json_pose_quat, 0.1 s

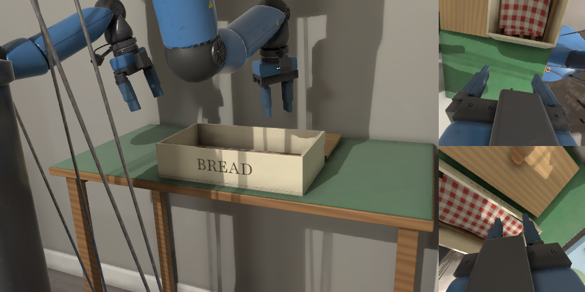R 508 -242 897, 16 1 -99, 70 -70 11, 45. L 418 78 929, 14 -25 -96, -99 0 -15, 94. Base. Camera -455 -566 1124, 85 43 -30, 44 -90 -6
{"right": {"position": [0.508, -0.242, 0.897], "rotation": [0.026, 0.919, 0.385, 0.075], "gripper": 0.045}, "left": {"position": [0.418, 0.078, 0.929], "rotation": [0.036, 0.692, -0.707, 0.139], "gripper": 0.094}, "base": [0.000, 0.000, 0.000]}

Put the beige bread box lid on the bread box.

{"right": {"position": [0.533, -0.231, 0.896], "rotation": [0.021, 0.947, 0.311, 0.082], "gripper": 0.048}}
